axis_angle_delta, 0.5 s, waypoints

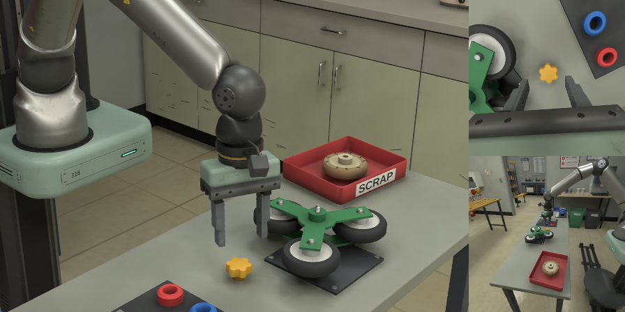R 626 -67 81, 5 -3 -100, -43 -90 0, 58. Camera 1283 -805 662, -61 67 -42, 74 67 0

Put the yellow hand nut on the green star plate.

position: -0.1 -0.3 -6.5; rotation: 0.51 0.86 0.11 3.8
